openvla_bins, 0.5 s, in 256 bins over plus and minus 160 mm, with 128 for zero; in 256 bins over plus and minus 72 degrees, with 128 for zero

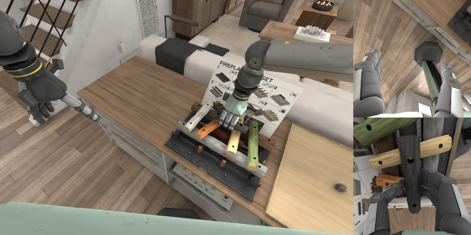R 230 13 670, -3 63 77, -57 63 -53, 28, tips 0 -23 144, 23 23 147, 0 23 147, -23 23 146. L -315 -6 445, 0 61 80, 100 7 -5, 126, tips 0 76 145, 23 -74 147, 0 -74 147, -23 -74 147. Base. Camera 733, 0 -60 -80

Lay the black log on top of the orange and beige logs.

130 129 129 128 128 128 28 128 128 129 128 128 128 128 128 128 128 128 128 128 128 128 128 128 128 255 128 128 128 128 128 128 128 128 128 128 128 128 128 128 128
